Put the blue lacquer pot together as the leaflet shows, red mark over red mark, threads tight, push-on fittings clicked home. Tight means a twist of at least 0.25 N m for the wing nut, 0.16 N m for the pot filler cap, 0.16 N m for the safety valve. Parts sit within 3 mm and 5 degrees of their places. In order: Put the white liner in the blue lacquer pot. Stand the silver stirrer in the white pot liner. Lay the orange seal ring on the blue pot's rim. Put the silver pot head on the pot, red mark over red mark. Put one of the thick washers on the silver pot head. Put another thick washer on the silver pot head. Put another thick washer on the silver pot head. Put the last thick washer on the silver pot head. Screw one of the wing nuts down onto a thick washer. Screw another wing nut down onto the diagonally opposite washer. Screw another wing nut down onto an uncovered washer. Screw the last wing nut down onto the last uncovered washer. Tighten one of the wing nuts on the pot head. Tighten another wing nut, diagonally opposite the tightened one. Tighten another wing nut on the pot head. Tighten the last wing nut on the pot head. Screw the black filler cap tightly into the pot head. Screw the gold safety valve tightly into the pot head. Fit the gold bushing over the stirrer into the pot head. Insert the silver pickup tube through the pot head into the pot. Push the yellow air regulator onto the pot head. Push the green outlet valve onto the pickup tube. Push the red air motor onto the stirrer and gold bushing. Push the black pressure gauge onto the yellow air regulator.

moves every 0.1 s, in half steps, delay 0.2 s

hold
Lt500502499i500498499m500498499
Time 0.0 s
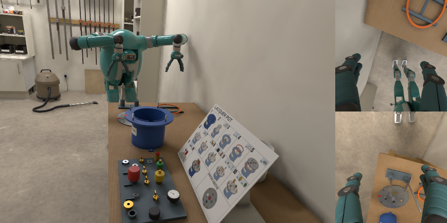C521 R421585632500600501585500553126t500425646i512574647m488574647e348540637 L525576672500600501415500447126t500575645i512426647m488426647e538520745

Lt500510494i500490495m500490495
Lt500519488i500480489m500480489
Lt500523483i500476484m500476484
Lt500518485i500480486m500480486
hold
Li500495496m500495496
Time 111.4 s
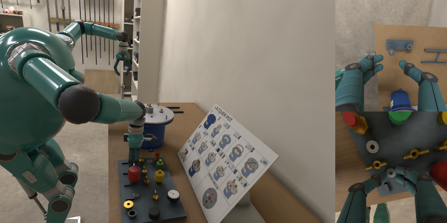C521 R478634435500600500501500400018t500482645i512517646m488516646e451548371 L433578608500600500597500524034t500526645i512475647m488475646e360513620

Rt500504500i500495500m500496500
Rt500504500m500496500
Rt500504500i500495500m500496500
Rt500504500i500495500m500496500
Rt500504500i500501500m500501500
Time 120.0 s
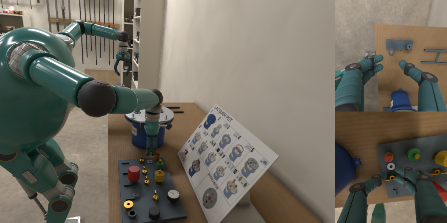C521 R492623444500600500515500401018t500482646i512517647m488517647e459546380 L433578608500600500597500524034t500526645i512475647m488475646e360513620

R499540498
R500538500
R500532500
R500522500
R500512500
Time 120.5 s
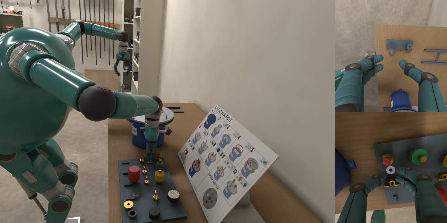C521 R492632444500600500515500401018t500482646i512517647m488517647e459551381 L433578608500600500597500524034t500526645i512475647m488475646e360513620

hold
hold
Rt500506500i500495500m500495500
R500500500
Rt500506500i500495500m500495500
Rt500506500i500495500m500494500
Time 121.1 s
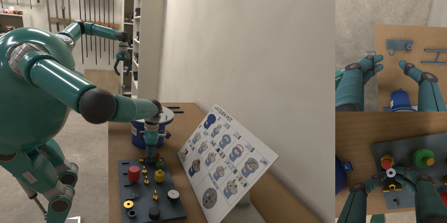C521 R492634444500600500515500401014t500484646i512515647m488515647e459552381 L433578608500600500597500524034t500526645i512475647m488475646e360513620

Rt500506500i500495500m500494500
Rt500506500i500494500m500499500
Rt500502499i500498499m500498499
Rt500505497i500495497m500495497
Rt500508495i500493496m500492496
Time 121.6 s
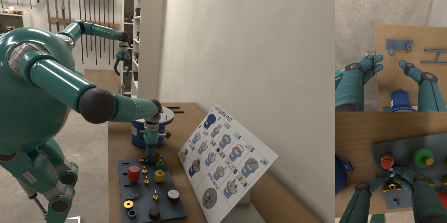C521 R492634444500600500515500401003t500490646i512511648m488511647e459552381 L433579608500600500597500524034t500526645i512475647m488475646e360513620

hold
Rt500509496
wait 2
R500484500
R499462503
R501434506
R500414509
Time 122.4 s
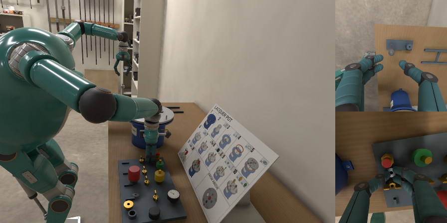C521 R492630444500600500515500401004t500490646i512511647m488511647e459550381 L433578608500600500597500524034t500526645i512475647m488475646e360513620

R501404517
R501402526
R500406538
R500412548e525464535
R501420561
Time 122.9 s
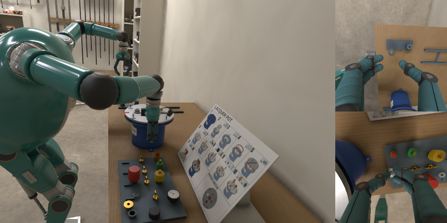C521 R492605450500600500515500401004t500490646i512511647m488511647e461540382 L433578608500600500597500524034t500526645i512475647m488475646e360513620

R503428569
R503438578
R501446585
R502456591
R502466596
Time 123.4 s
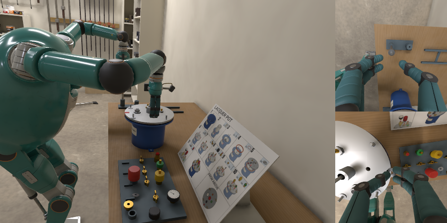C521 R493586469500600500515500401004t500490646i512511647m488511647e470534399 L433578608500600500597500524034t500526645i512475647m488475646e360513620

R503476598
R503482598
R502490600
R503498602
R502508600
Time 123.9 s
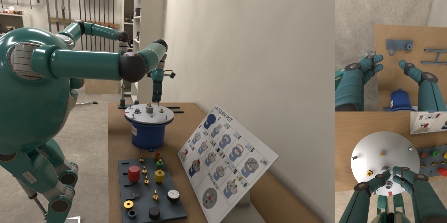C521 R494580496500600500515500401004t500490646i512511647m488511647e475532425 L433578608500600500597500524034t500526645i512475647m488475646e360513620

R502516596
R502522576
R503524554
R501518526
hold
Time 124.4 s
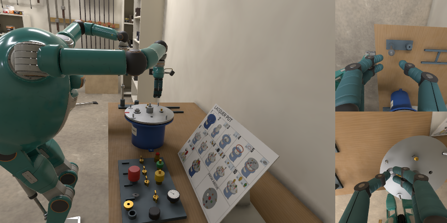C521 R494584519500600499515499401004t500490646i512511647m488511647e473533448 L433579608500600500597500524034t500526645i512475647m488475646e360513620

R500500500
hold
R501502502
R503506501
R506514499
R511520499
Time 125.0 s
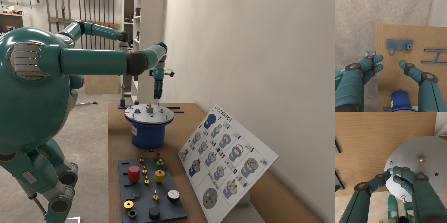C521 R494585520500600500515500401004t500490646i512511647m488511647e472533449 L433578608500600500597500524034t500526645i512475647m488475646e360513620

R513522500
R509518500
R503516501
R500512500
R500510500
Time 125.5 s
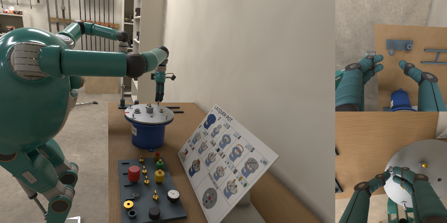C521 R497590520500600500515500401004t500490646i512511647m488511647e472536450 L433578608500600500597500524034t500526645i512475647m488475646e360513620

hold
hold
hold
R500508500
R500516500
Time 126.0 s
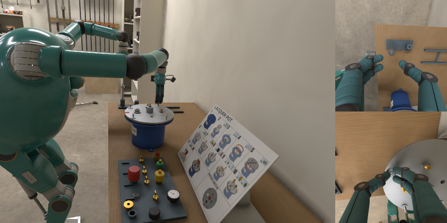C521 R497592520500600500515500401004t500490646i512511647m488511647e472537450 L433578608500600500597500524034t500526645i512475647m488475646e360513620

R500520500
R500518500
R500514500t500505497i500496498m500496498
Rt500498499i500501499m500502499
Rt500493500i500505500m500506500
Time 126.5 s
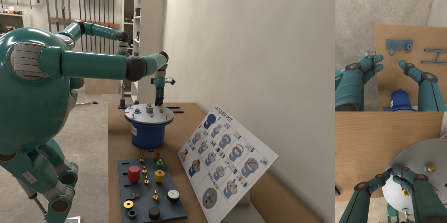C521 R497596520500600500515500401004t500490646i512511647m488511647e472539450 L433578608500600500597500524034t500526645i512475647m488475646e360513620

Rt500492500i500506500m500507500
Rt500493501m500505501
Rt500497500
Ri500501500
hold
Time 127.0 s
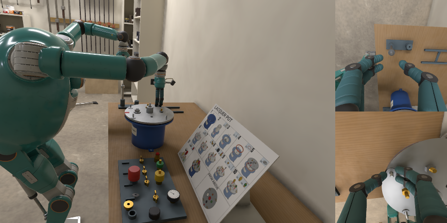C521 R497596520500600500515500401018t500482645i512517647m488517647e472539449 L433578608500600500597500524034t500526645i512475647m488475646e360513620

hold
R499476489
R499452474
R497442446500496500500
R495450421500490500500
R494468404500482500500
R494486395499474503500
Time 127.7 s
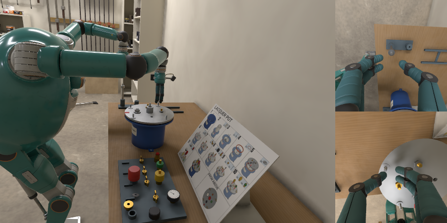C521 R496587512501600500517500401018t500482645i512517647m488517647e474534438 L433578608500600500597500524034t500526645i512475647m488475646e360513620

R493498393499470503500
R493506393498468501500
R493514393498466501500
R494516395500466500500
R494520395500466500500
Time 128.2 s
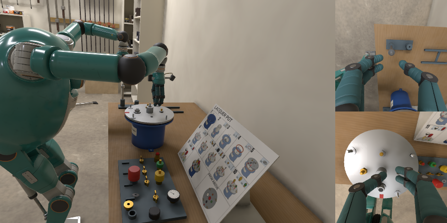C521 R494585483500600500542500409018t500482645i512517647m488517647e473534409 L433578608500600500597500524034t500526645i512475647m488475646e359513620

R494524395498466501500
R495526397498464501500
R495528397498464501500
R495530397498464501500e446488421
R496532399498464501500e445484428
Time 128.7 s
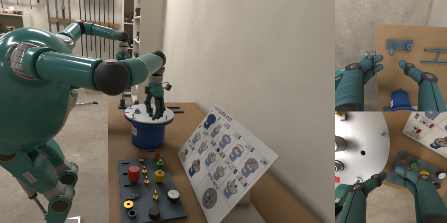C521 R492591455501600500569500428018t500482645i512517647m488517647e462534383 L433578608500600500597500524034t500526645i512475647m488475646e359513620

R494536400500464500500
R492540400499464503500
R496536401500466500500
R495540401500466500500
R493544402498466501500
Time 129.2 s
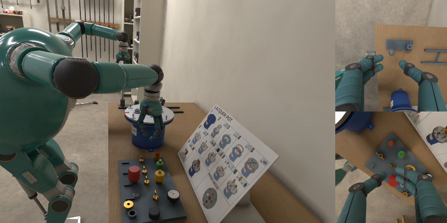C521 R491600427500600500589500455018t500482645i512517647m488517647e446530365 L433578608500600500597500524034t500526645i512475647m488475646e359513620

R495548403498468501500
R495552408500472500500
R496556414499474498500
R496554434499482498500
R498548457500490500500
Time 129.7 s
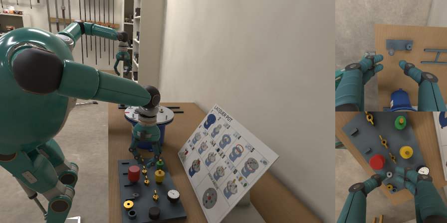C521 R489613401500600500598500482018t500482645i512517647m488517647e434526358 L433578608500600500597500524034t500526645i512475647m488475646e360513620

R499528478
R499510494
R500500500
hold
R500502500
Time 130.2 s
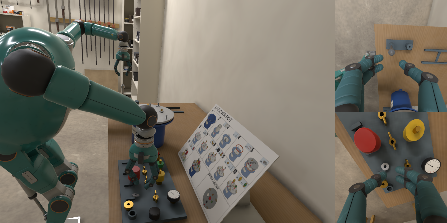C521 R489621392500600500599500489018t500482645i512517647m488517647e433527357 L433578608500600500597500524034t500526645i512475647m488475646e360513620

R501518502
R501536502
R500544500
R500542500
R499534503
R498522505
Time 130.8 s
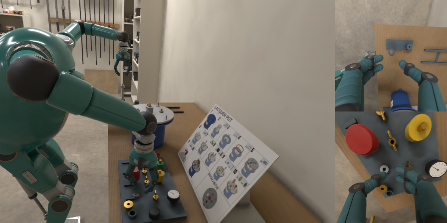C521 R489629393500600500599500489018t500482645i512517647m488517647e435532358 L433578608500600500597500524034t500526645i512475647m488475646e360513620

R496514511
R495508513
R494502516t500499501
R492494517
R488476512
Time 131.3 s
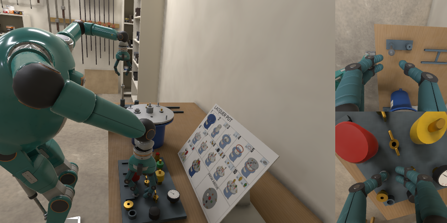C521 R488633395500600500599500488016t500484644i512517647m488517647e436535358 L433578608500600500597500524034t500526645i512475647m488475646e360513620

R485458505
R479454503
R479460503
R487476501
hold
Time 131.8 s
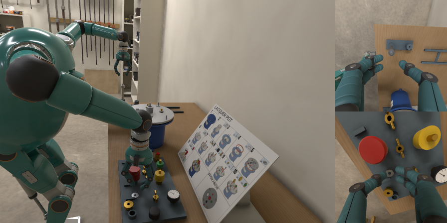C521 R484625397500600500599500489018t500482646i512517647m488517647e432528357 L433578608500600500597500524034t500526645i512475647m488475646e360513620

R500500500
hold
hold
R501502493498494501500
R502506486498488501500
R501518482500484500500
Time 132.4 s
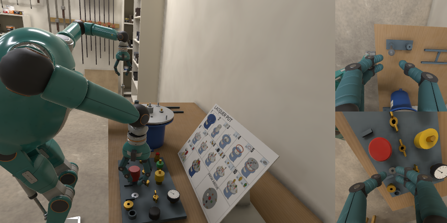C521 R483623397500600500599500489018t500482646i512517647m488517647e432527356 L433578608500600500597500524034t500526645i512475647m488475646e360513620

R501528482500482500500
R501538488500488500500e511512504
R503542497
R501534502
R498526501
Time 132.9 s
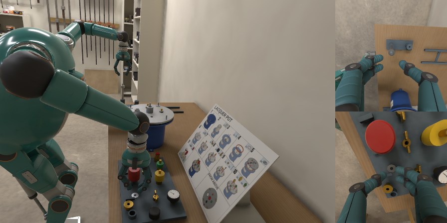C521 R483630393500600500600500501018t500482646i512517647m488517647e434530357 L433578608500600500597500524034t500526645i512475647m488475646e359513620

R500512500
hold
hold
Rt500504500i500496500m500495500
Rt500505500i500495500m500494500
Rt500505500
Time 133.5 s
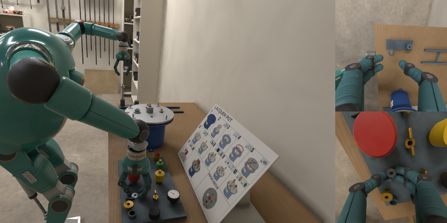C521 R483634393500600500600500501018t500482646i512517647m488517647e434532357 L433578608500600500597500524034t500526645i512475647m488475646e360513620

Rt500505500i500495500m500494500
Rt500505500i500495500m500494500
Rt500506500i500495500m500494500
Rt500506499i500500499m500498499
Rt500506500
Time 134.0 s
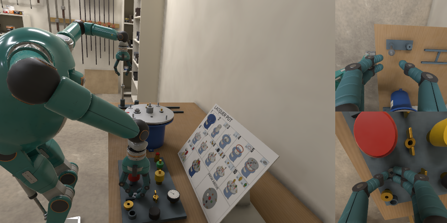C521 R483634393500600500600500501005t500488646i512511647m488510648e434532357 L433579608500600500597500524034t500526645i512475647m488475646e360513620

Rt500503499i500496499m500495498
Rt500505497i500493498m500492497
Rt500508495i500490497m500489496
Rt500508496
hold
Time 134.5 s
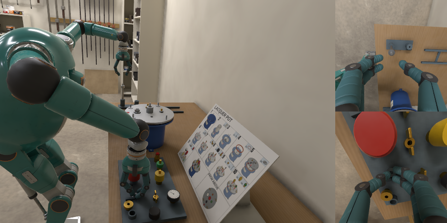C521 R483634393500600500600500501002t500490645i512511647m488509647e434532357 L433579608500600500597500524034t500526645i512475647m488475646e360513620

hold
R498484501
R500464504
R507436521
R511420539
R518420558
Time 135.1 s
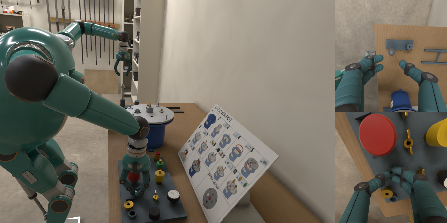C521 R483628394500600500600500501002t500490646i512510647m488508647e433528357 L433578608500600500597500524034t500526645i512475647m488475646e360513620

R522430571
R524440581
R526446585
R525450590
R526454591e558516546
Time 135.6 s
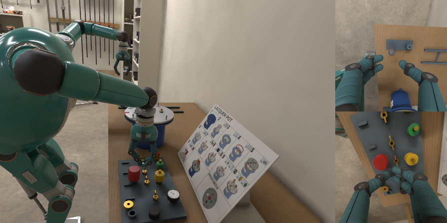C521 R489609412500600500600500501002t500490646i512510647m488508647e441529362 L433578608500600500597500524034t500526645i512475647m488475646e360513620

R527458593
R528460595
R528464595
R528464595
R528466595
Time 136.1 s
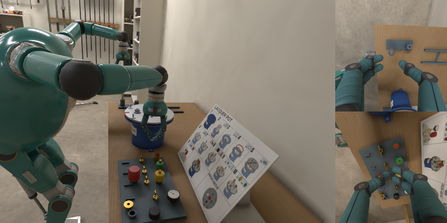C521 R496597438500600500600500501002t500490646i512510647m488508647e457534377 L433578608500600500597500524034t500526645i512475647m488475646e360513620

R528468595502500499500
R528470595
R527472593
R523478580
R518484560
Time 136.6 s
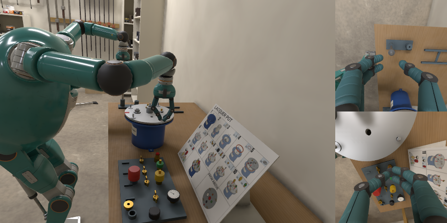C521 R504588464500600500600500501002t500490646i512510647m488508647e470535400 L433578608500600500597500524034t500526645i512475647m488475646e360513620

R510490533
hold
R500500500
hold
R500502500
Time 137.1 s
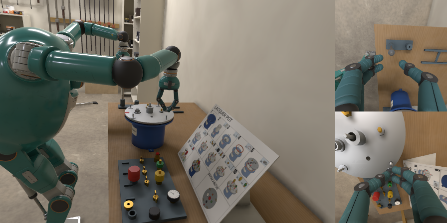C521 R507585474500600500600500502002t500490646i512510647m488508647e473534409 L433578608500600500597500524034t500526645i512475647m488475646e360513620

R499508503
R501514506
R502522508
R502524510
R502520505
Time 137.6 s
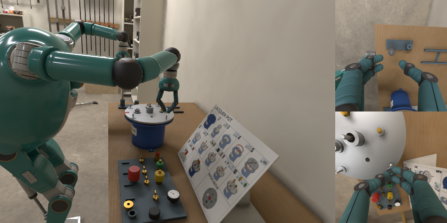C521 R507588476500600500600500502002t500490646i512510647m488508647e473536410 L433578608500600500597500524034t500526645i512475647m488475646e360513620

R501516502
R500512500
R500510500
hold
hold
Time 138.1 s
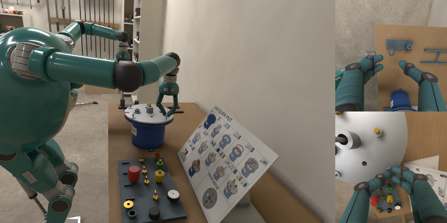C521 R508592476500600500600500502002t500490646i512510647m488508647e473538410 L433578608500600500597500524034t500526645i512475647m488475646e360513620

hold
R500508500
R500516500
R500520500
R502522499
R502516499t500505497i500496498m500496498
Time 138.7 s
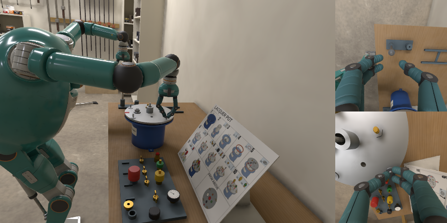C521 R508594477500600500600500502002t500490646i512510647m488508647e473539410 L433578608500600500597500524034t500526645i512475647m488475646e360513620

Rt500498499i500502499m500503499
Rt500493500i500506500m500508500
Rt500492500i500507500m500509500
R500502500t500493500
Rt500495500
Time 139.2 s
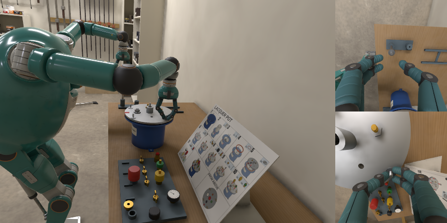C521 R508596476500600500600500502009t500486645i512513646m488512647e473540410 L433579608500600500597500524034t500526645i512475647m488475646e360513620

Rt500499500
hold
Rt500501500
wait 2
R499478498
R497458493
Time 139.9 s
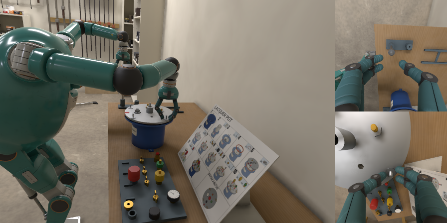C521 R508597476500600500600500502018t500481645i512517647m488517647e473540410 L433578608500600500597500524034t500526645i512475647m488475646e360513620

R488460464500498500500
R476478432500494500500t500499500i500501500m500502500
R468504416500492500500e473488416
R467524414500490500500m500501500
R468538416498488501500i500501500
